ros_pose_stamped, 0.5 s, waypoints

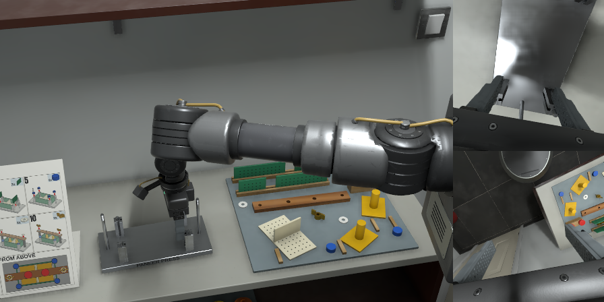R 381 -62 450, 0 0 -100, 0 100 0, 110. L 363 672 61, 0 0 -100, 97 26 0, 78. Base. Camera -712 527 1066, 81 2 -59, 1 -100 -1
right_pose: {position: {x: 0.3811, y: -0.0617, z: 0.4502}, orientation: {x: 0.000, y: -1.000, z: 0.000, w: 0.000}}
right_gripper: {position: 0.1100}
left_pose: {position: {x: 0.3634, y: 0.6723, z: 0.0614}, orientation: {x: -0.608, y: -0.794, z: -0.001, w: 0.002}}
left_gripper: {position: 0.0778}
base: {forward: 0.0000, left: 0.0000, turn_left: 0.000}

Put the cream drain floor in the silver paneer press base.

right_pose: {position: {x: 0.3804, y: -0.0566, z: 0.4507}, orientation: {x: 0.000, y: -1.000, z: 0.000, w: 0.001}}
left_pose: {position: {x: 0.3699, y: 0.6481, z: 0.0613}, orientation: {x: -0.606, y: -0.796, z: 0.000, w: 0.000}}
left_gripper: {position: 0.0780}
base: {forward: 0.0000, left: 0.0000, turn_left: 0.002}
